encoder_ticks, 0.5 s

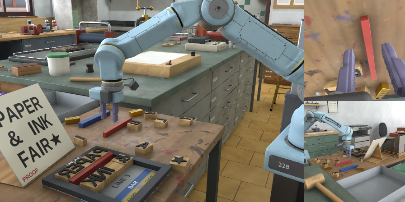R joints 59 50 14 70 -32 72 -74, 451 -498 65, 0 1 -100, 17 -98 -1, 34. Torso joints 489. Base. Camera 1044 132 388, -74 -60 -30, -63 78 0
2720,2619,2204,2848,1689,2866,1201,34,489,0,0,2048

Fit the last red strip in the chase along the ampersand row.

2722,2620,2203,2849,1688,2864,1201,20,489,0,0,2048
